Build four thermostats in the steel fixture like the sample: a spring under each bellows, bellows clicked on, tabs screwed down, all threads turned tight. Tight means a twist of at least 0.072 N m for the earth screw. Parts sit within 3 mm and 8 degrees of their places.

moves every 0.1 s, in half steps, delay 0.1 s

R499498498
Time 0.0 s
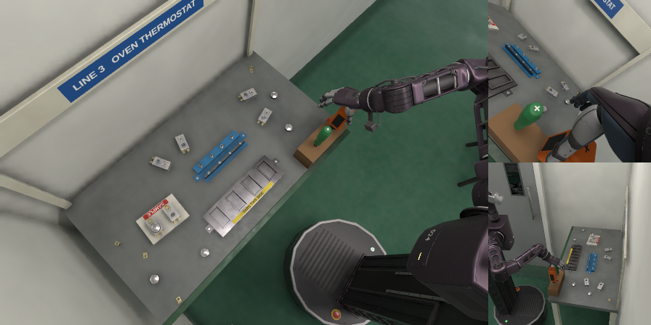C572 R582699354500600500420500560081t513490603i518589604m503590605r489590602l476588586e666652358

R499496498
R499488498e502488499
R500478496e503476501
R500466496e500468500
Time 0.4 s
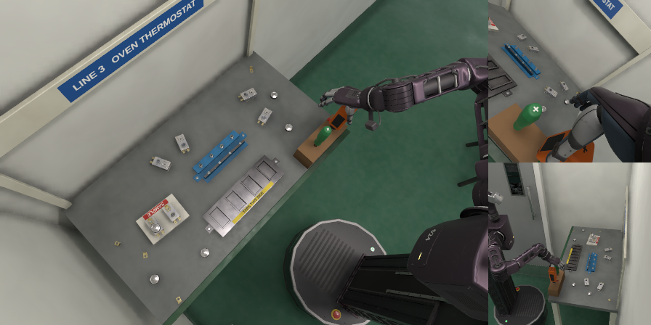C572 R582697354500600500420500560081t513490603i518589604m503590605r489590602l476588586e666652358

R501456497e502458499
R499448498e502458499
R499454498e502462499
R499462498e500466500
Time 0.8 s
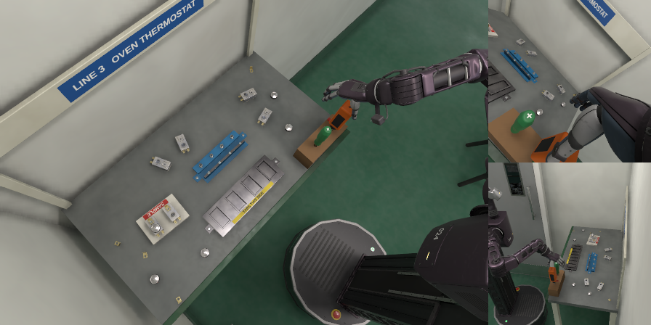C572 R582688354500600500420500560081t513490603i518589604m503590605r489590602l476588586e667644358

R501460497e503462501
R501456497e502456499
R501456497e502458499
R498460496e500462500
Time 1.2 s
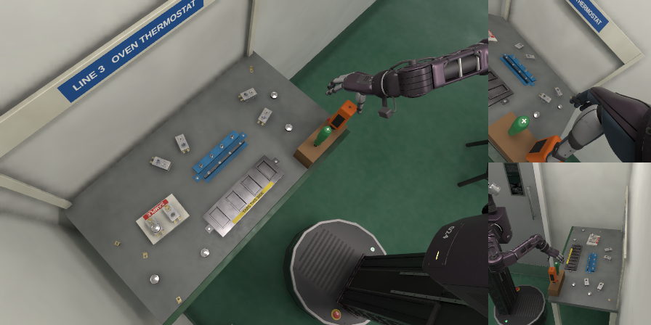C572 R582680354500600500420500560081t513490603i518589604m503590605r489590602l476588586e667635358

R499460498e500462500
R499458498e503456501
R499454498e504452500
R500456496e502456499
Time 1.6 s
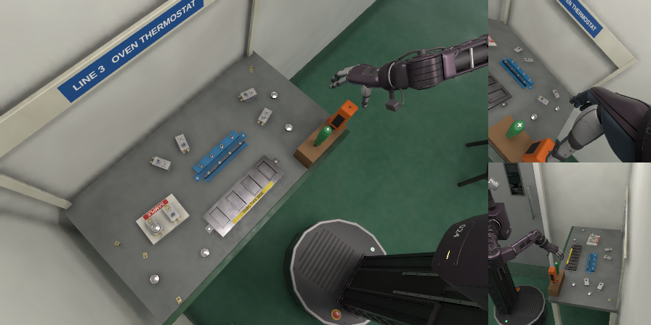C572 R582673354500600500420500560081t513490603i518589604m503590605r489590602l476588586e667627358

R500462496e503464501
R499458498e500462500
R499454498e500458500
R499452498e502454499
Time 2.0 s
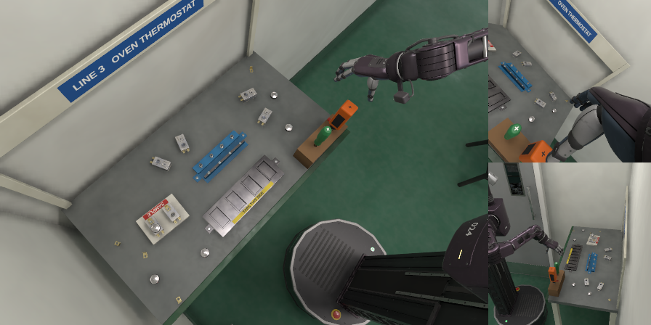C572 R582663354500600500420500560081t513490603i518589604m503590605r489590602l476588586e667619358

R500462496e502460499
R501464497e502464499
R501462497e503464501
R499458498e500460500
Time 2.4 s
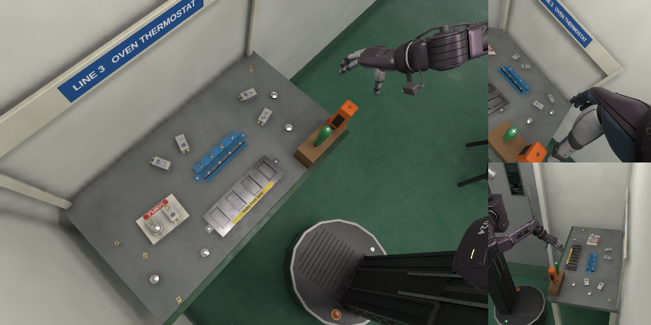C572 R582655354500600500420500560081t513490603i518589604m503590605r489590602l476588586e667610358

R498456496e500456500
R498462496e500460500
R501470497e503464501
R501484497e504478500
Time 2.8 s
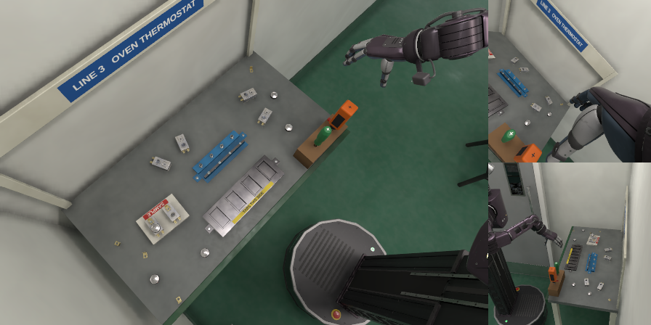C572 R582647354500600500420500560081t513490603i518589604m503590605r489590602l476588586e666602358

hold
hold
hold
hold
hold
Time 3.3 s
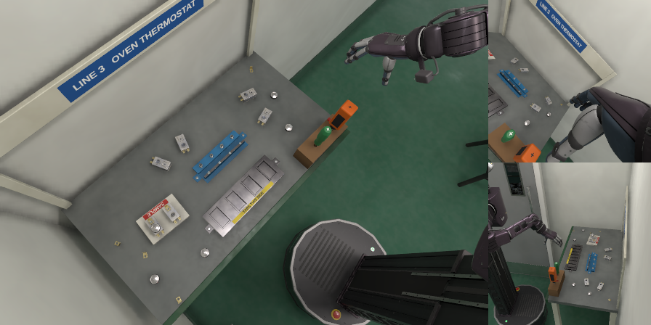C572 R582646354500600500420500560081t513490603i518589604m503590605r489590602l476588586e667599358

B505500503
B513499510
B525498518
B535498525
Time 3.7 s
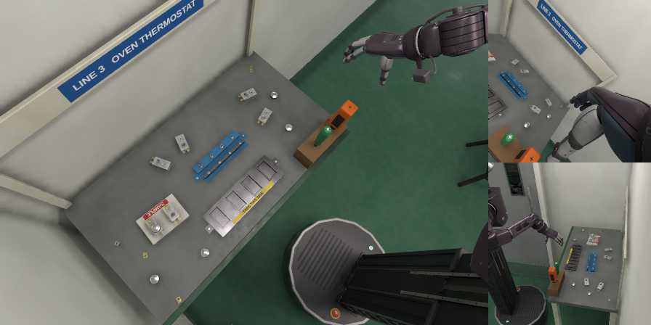C572 R579645354499600500419499558081t513490603i518589604m503590605r489590602l476588586e664599360

B545498532
B552498537
B559497542
B562497545
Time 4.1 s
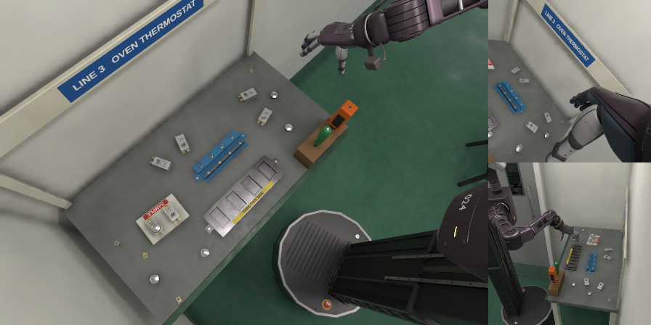C572 R552645360500600500414500550081t513490603i518589604m503590605r489590602l476588586e639599372

B565498548
B566498547
B564498546
B562497544
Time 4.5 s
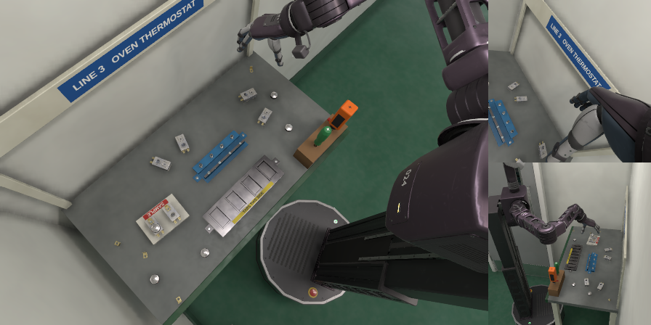C572 R515646363500600500408500538081t513490603i518589604m503590605r489590602l476588586e601599386

B557498541
B550498536
B541498530
B532498524
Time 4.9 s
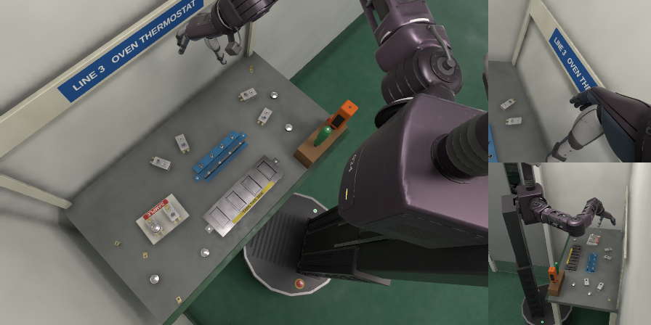C572 R483646361500600499404500528081t513490603i518589604m503590605r489590602l476588586e565599393

B521499516
B511499508
hold
hold
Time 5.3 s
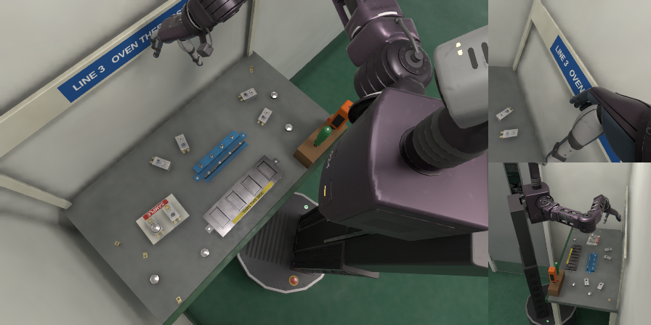C572 R473646359500600500403500524081t513490603i518589604m503590605r489590602l476588586e550599396

hold
hold
hold
hold
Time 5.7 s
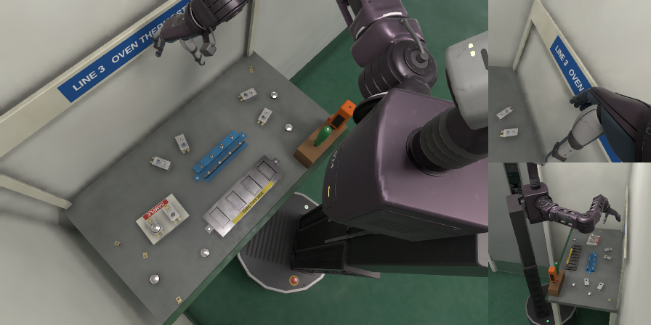C572 R474645359500600500403500524081t513490603i518589604m503590605r489590602l476588586e550599396

Rr500497501
Ri501500500m501500500r500480500l501490505
Ri502500500r501451484l504464503
Rm502500500r502449462l506447484
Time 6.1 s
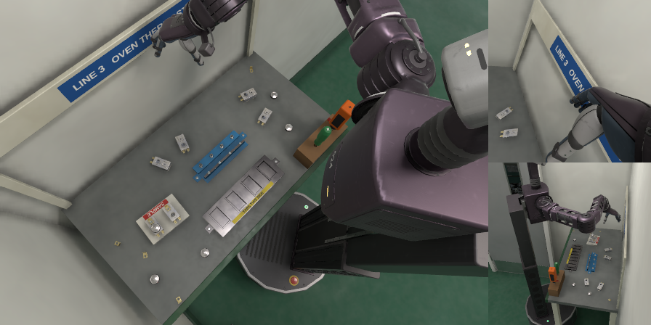C572 R473645359500600500403500524081t513490603i518589604m504590605r489577603l477583589e550599396

Rr502467457l505457462
Rr501490471l502481462
hold
Rl500501493
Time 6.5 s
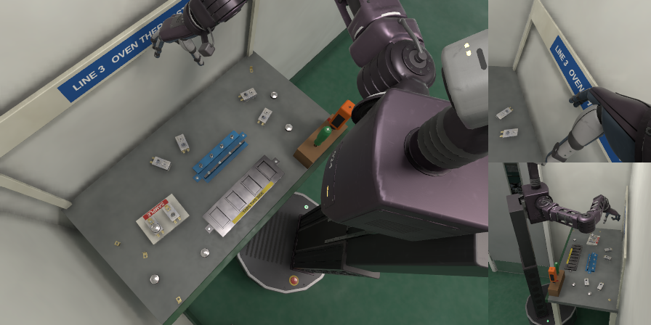C572 R473646359500600500403500524081t513490603i520589604m505590605r491534560l482532554e550599396

R506504499500494500500t500508501i500490501m500492500r500500496
R516520501500480500500t500512501i500485501m500488500
R531540505500462500500t500514501i500487501m500488500
R545560510500442500500t500512500i500490500m500488500
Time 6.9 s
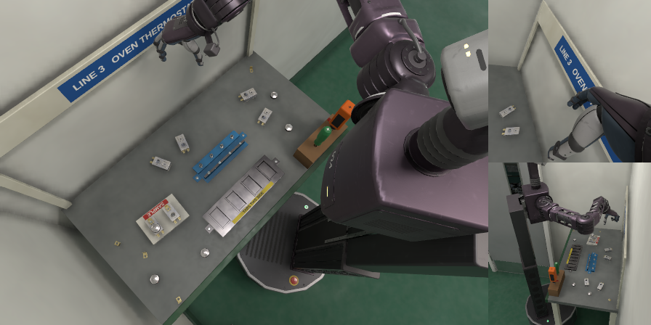C572 R475648359500600500401500515068t513498605i520577606m505581605r491533556l482533551e552600396

R555572514500430500500t500505500i500496500m500495500
R558576515500426500500t500505500i500497500m500495500
R557576513500426500500t500504500i500500499m500499500
R556576511500424500500t500512499i500496499m500495499r500501499l500500498
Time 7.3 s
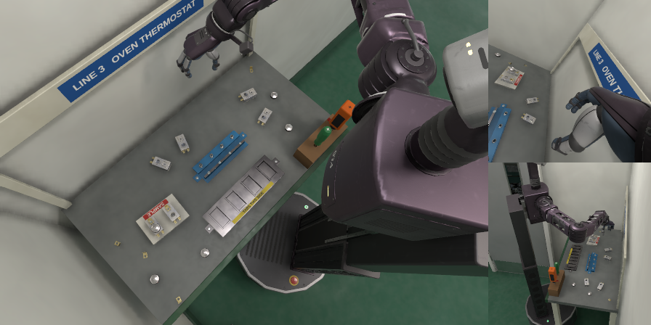C572 R485661362500600500403500474053t513506605i520571606m505573605r491533556l482533551e565606399

R554574512500426500500t500501500i500499500m500499500r500501500l500500499
R555576514500426500500m500498500
R555578514500424500500r500500501
R557576513501422502500
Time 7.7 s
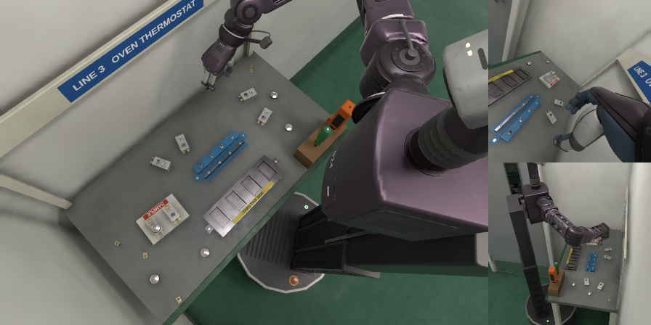C572 R498678365501600500433500425047t513510605i520570605m505570605r491534555l482533549e570609399

R556576511501422502500
R554574512500424500500e463520496
R554574512500424500500
R553574513500424500500
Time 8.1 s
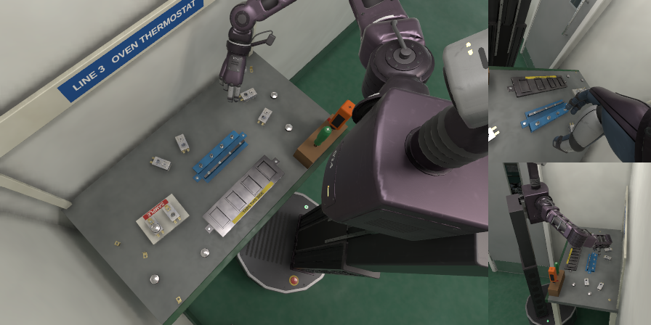C572 R509694368500600500481500402048t513509605i520570605m505570605r491534556l482533550e566614398

R557578513500424500500
R555576514501426502500
R557578513501424502500
R557580513502424499500e458538482
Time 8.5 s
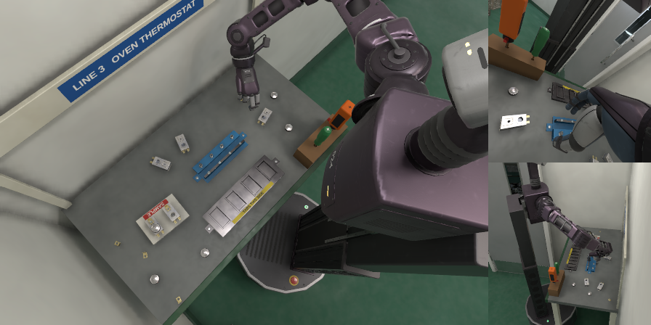C572 R520710371500600499533500406048t513509605i520570605m505570605r491534556l482533550e558620396

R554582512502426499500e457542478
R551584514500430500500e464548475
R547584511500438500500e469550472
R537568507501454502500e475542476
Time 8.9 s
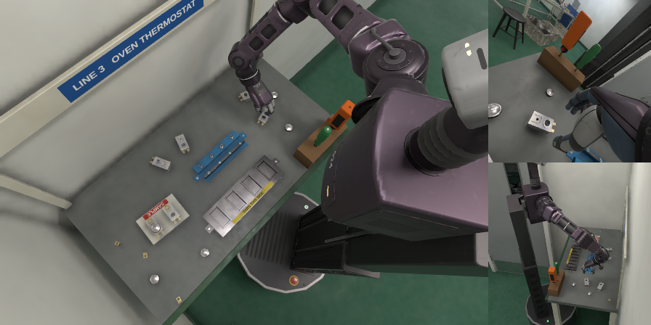C572 R531727374501600499575499434048t513509605i520570605m505570605r491534556l482533550e550629392

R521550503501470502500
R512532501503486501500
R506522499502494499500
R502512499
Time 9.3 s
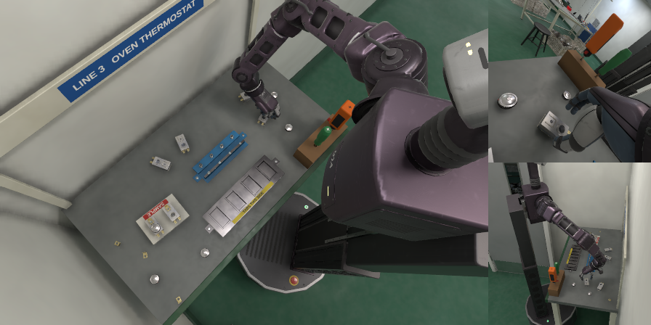C572 R535737375500600500586500449048t513509605i520570605m505570605r491534556l482533550e546636388

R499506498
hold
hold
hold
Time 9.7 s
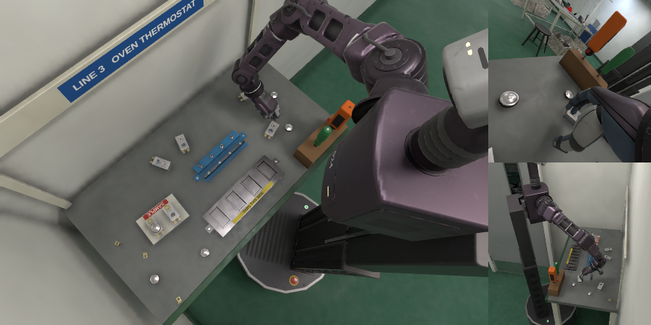C572 R535739375501600500586500449048t513509605i520570605m505570605r491534556l482533550e545638387

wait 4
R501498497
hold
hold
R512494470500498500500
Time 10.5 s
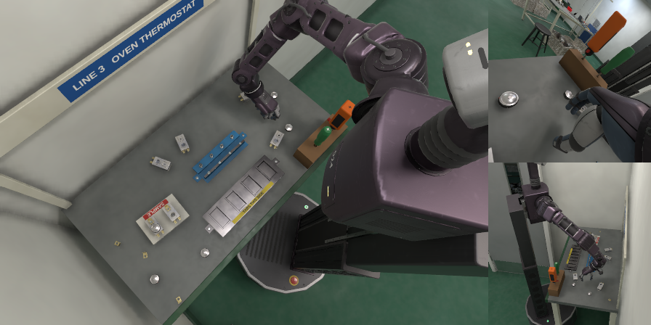C572 R535738375500600500586500449048t513509605i520570605m505570605r491534556l482533550e546638387

R525488442
R538482416500498500500
R540484408500498500500
R534492422500498500500e495502498
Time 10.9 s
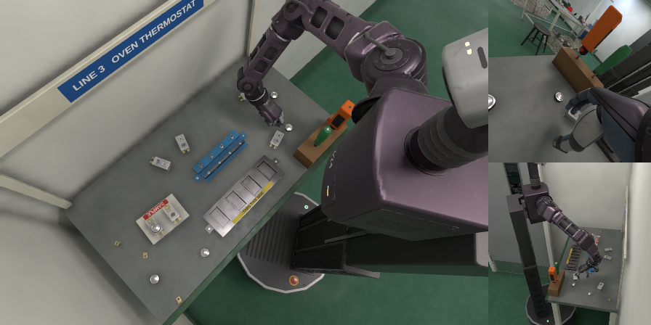C572 R540736366500600500587500450048t513509605i520570605m505570605r491534556l482533550e547636388

R525502446e491504495
R514508469
R508510483
R503510492
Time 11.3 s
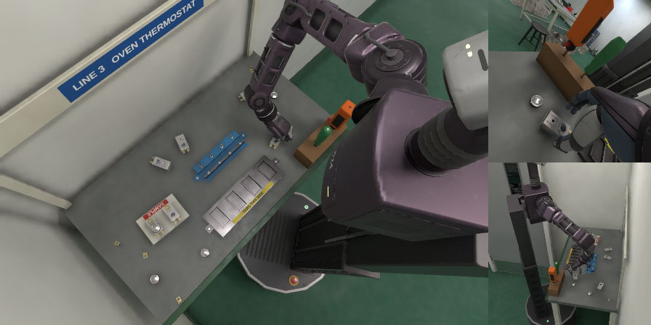C572 R545736354500600500587500451048t513509605i520570605m505570605r491534556l482533550e546637388

R502506495
hold
hold
hold
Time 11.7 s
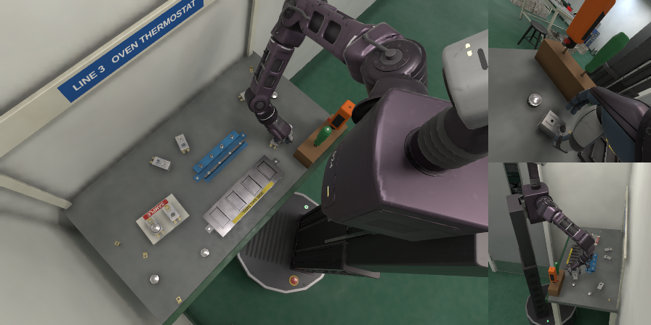C572 R545738353500600500587500451048t513509605i520570605m505570605r491534556l482533550e545638387

R500500500
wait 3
R502516499500498500500
R503532501499496503500
R502534499
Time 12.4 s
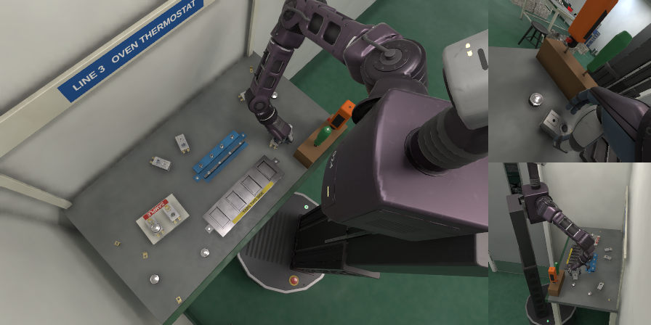C572 R546740353500600500588500452048t513509605i520570605m505570605r491534556l482533550e545639386

R502526499500498500500
R499516498
R499508498
hold
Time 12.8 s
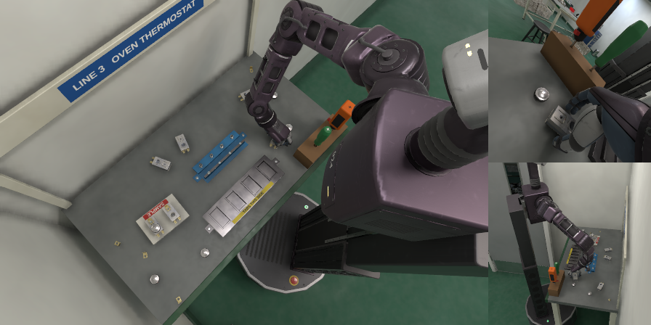C572 R546745353500600500588500453048t513509605i520570605m505570605r491534556l482533550e545643384

hold
R502500499
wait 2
Rt500505500i500495500m500495500
hold
Rt500505500i500495500m500495500
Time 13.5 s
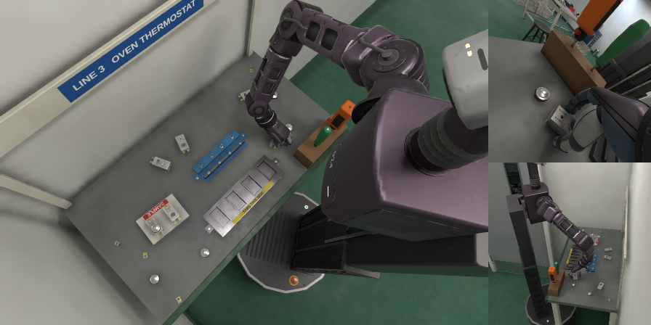C572 R546745353500600500588500453047t513510605i520569605m505569605r491534556l482533550e545643384

Rt500504500i500495500m500495500
Rt500504500i500495500m500495500
Rt500504500i500495500m500495500
Rt500504500i500495500m500495500
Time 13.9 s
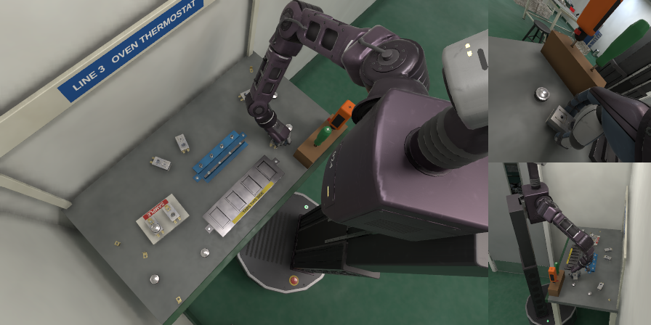C572 R546745353500600500588500453034t513515605i520562605m505562605r491534556l482533550e545643384

Rt500504500i500495500m500495500
Rt500505500i500494500m500495500
Rt500505499i500498499m500498499
Rt501514497i499495498m500495498r500500498l501500499
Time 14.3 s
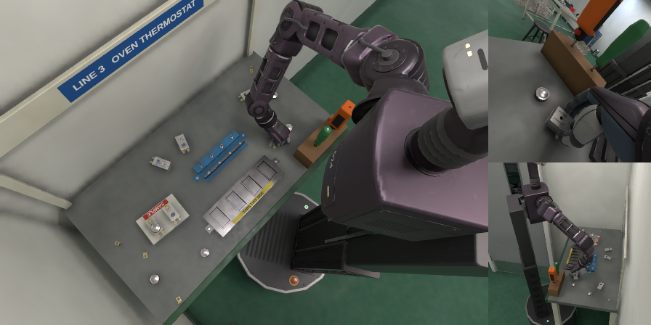C572 R546745353500600500588500453027t513518605i520557606m505557606r491534556l482533550e545643384

R499500498t502522493i499491497m500492496l501500498
R497490495500506500500t502523493i499489497m499490496r500500497
R493474486500514500500t502523493i499488497m499489496l501500498
R487464473500530500500m499488496r500500498l500500498
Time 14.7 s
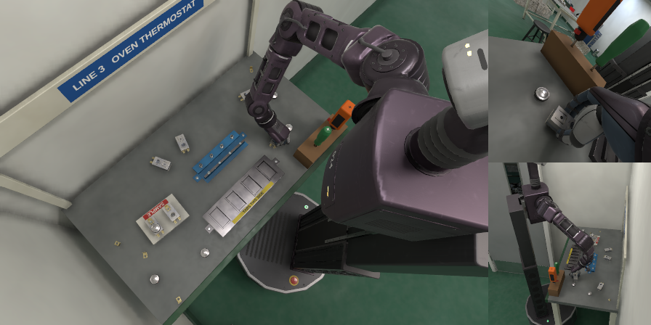C572 R546745353500600500588500452025t513520604i520558605m506557605r492534554l482533548e545643384

R478464457500550500500r500500498
R473470447500564500500m500489496r500500498l500500498e513484514
R471476443500568500500
R469482444500570500500r500500498l500501498
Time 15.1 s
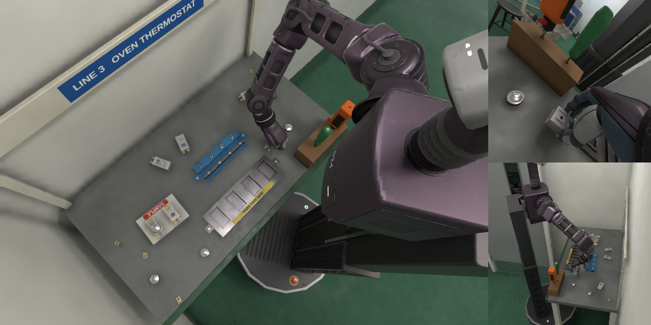C572 R542739347500600500573500432025t513520605i520557605m505557605r492534552l482533546e547639387

R468486442500570500500
R470488441500572500500
R470488441501570502500r500501498l500501499e496498500
R472490445501566502500e488498497
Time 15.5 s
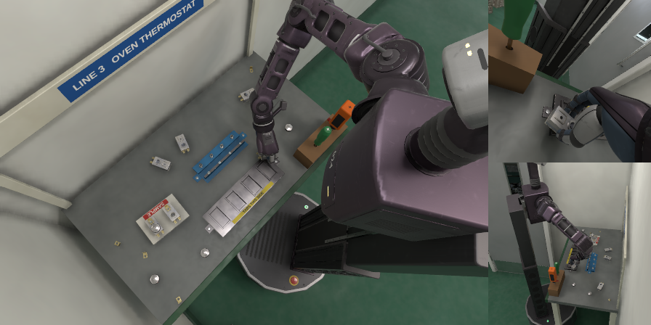C572 R535735334500600500526500403025t513520605i520557605m506557605r492534550l482534544e550639388

R473492448500558500500e503510496
R479492450497554499500e542532496
R480494448497556499500
R475496448500564500500r500501499
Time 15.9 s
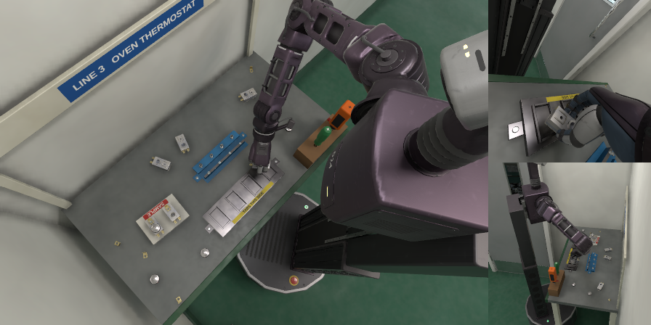C572 R529733324500600500484500401025t513520605i520557605m506557605r492535548l482535543e551641387

R472502449503566501500
R471506454503562501500
R478512462501552502500
R484516476500538500500
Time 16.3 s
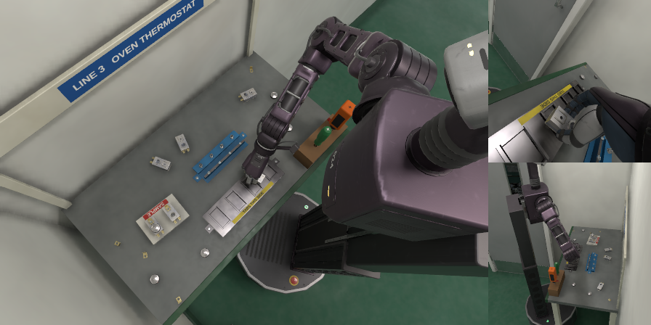C572 R524733314500600500445500417025t513520605i520557605m506557605r492535547l482535543e569656380

R491520486502522499500
R497518493
R498514496
R498508496501502502500
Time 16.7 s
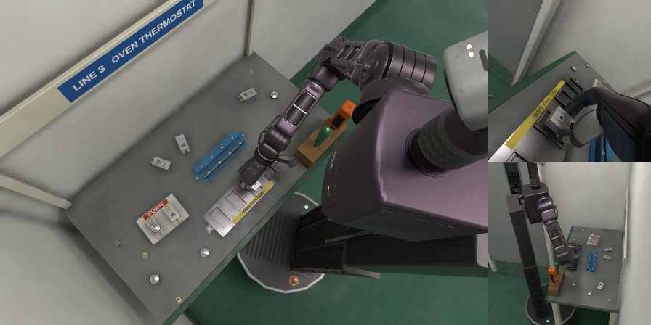C572 R522737311500600500431500428025t513520605i520557605m506557605r492535547l482535543e574662374

R499504498
R501502497500500500500
hold
hold
